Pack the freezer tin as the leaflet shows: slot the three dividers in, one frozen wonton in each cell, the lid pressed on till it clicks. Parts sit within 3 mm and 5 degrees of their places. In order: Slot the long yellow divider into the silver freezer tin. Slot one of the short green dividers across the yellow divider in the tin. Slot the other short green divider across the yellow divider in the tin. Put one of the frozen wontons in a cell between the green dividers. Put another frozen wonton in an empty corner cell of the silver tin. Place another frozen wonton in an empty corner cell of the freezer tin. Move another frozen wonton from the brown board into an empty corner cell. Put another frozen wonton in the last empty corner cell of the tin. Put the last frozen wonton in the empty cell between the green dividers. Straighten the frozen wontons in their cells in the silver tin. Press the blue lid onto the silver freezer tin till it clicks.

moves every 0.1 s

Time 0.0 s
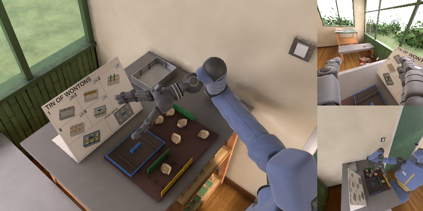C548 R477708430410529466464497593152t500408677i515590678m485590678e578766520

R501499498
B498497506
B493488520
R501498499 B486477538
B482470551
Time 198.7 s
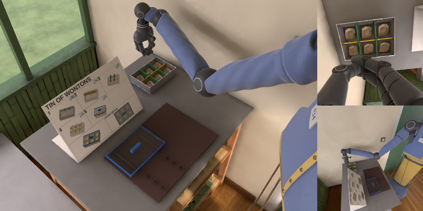C548 R487754574501600500421501438000t500500659i515465655m485468656e556710473

Rt500502505i500511380m500506379
Rt500515506i500485418m500483416
Rt500534501i500490478m500489477
Rt500538497i500525526m500522524
Rt500536490i500543531m500541530
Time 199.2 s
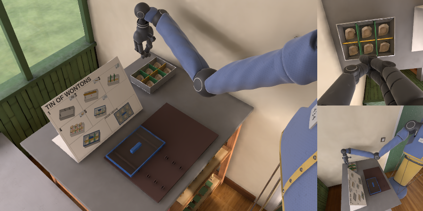C548 R487754574501600500421501438000t500512674i515484674m485486674e556710473

Rt500531482i500535522m500533521
Rt500529480i500525511m500525511
Rt500528478i500518506m500519505
Rt500524482i500518505
R501499496500503501500t500527480
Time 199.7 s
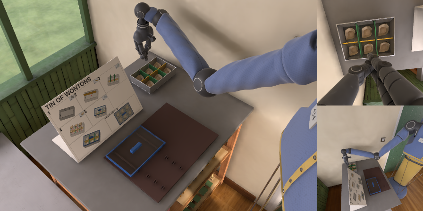C548 R487754574500600500421500439000t500516675i515500687m485500686e556710473

R501500492500507503500t500528479i500518504m500517504
R502503486500514506500t500526482i500519504m500516503
R503506481499522508500t500529479i500515502m500514502
R504508476498527510500t500523485i500514501m500517503
R504508475497529511500t500527482i500513500
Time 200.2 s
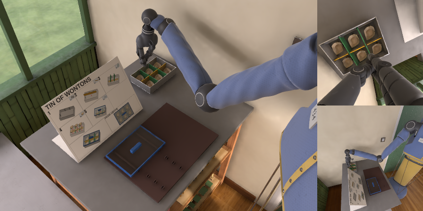C548 R487758567488599500406489466000t500518676i515503687m485499683e557719460

R504509477497527510500m500517506
R504508480497523508500t500523485i500515502
R503505485497516506500t500525482i500516503m500515505
R502503490497510504500t500522485i500518504m500513503
R501500495499505502500t500524483i500520504m500512502
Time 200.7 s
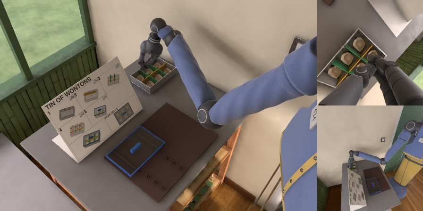C548 R488762557474597501404474505000t500521676i515501682m485504685e559727444

Rt500522486i500522505m500513502
R501498499500500500500t500518489i500515504m500516503
Rt500516491i500521505m500518504
Ri500520505m500512503
Rt500514491i500519504m500518504
Rt500513492m500517504
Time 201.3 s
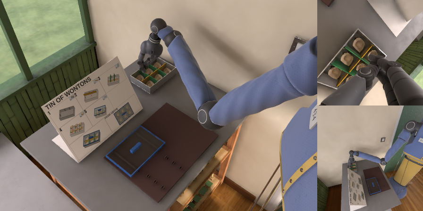C548 R488762557474597501404474506000t500522676i515504681m485505682e559728444

Rt500513491
Rt500513492i500518505m500516504
Rt500513491
Rt500508495i500511504m500510503
Rt500491504i500510497m500510497
Rt500487506i500510497m500509498
Ri500509498m500509498
Rt500488506i500511500m500509498
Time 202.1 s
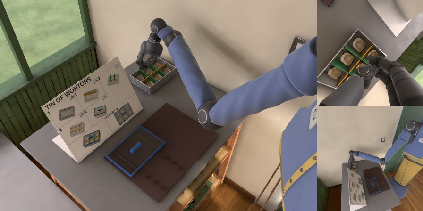C548 R488762557474597501404474505000t500524674i515501672m485502674e559728444

Rt500489506i500512502
Rt500489506i500513503m500512502
Rt500489505i500514504m500514504
Rt500489505i500514504m500514504
Rt500490505i500514504m500514504
Rt500490505i500514505m500514505
hold
Rt500490505i500514505
Rt500490505
R500493498
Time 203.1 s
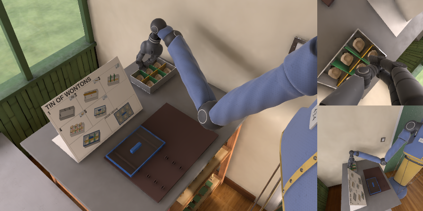C548 R488762557474597501404474505000t500528672i515503672m485505672e559728444

R500486498t500490505
R501483499
R501485499t500490504
R501491499
R501495499
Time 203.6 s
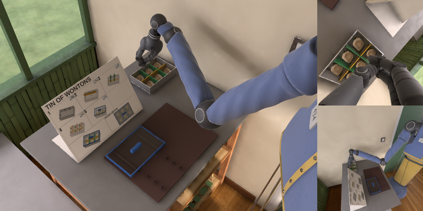C548 R488756557474597502404474505000t500527671i515502671m485504672e556726444

Ri500514505m500514505
hold
Rm500514505
Rt500482508i500520508m500520507
Rt500453516i500535512m500531512
Rt500414516i500567513m500555513
Rt500397510i500576509m500580507
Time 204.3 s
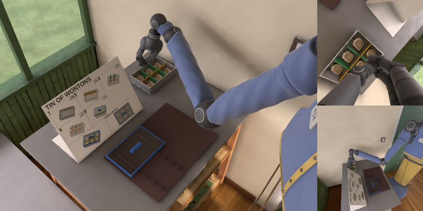C548 R488756557474597501404474505000t500523671i515502674m485503675e556726444

Rt500393506i500581503m500581504
Rt500399507i500580501m500573504
Rt500395506
Rt500392505m500573504
Ri500582502m500575504
Rt500397505m500576503
Rt500403506i500584500m500578502
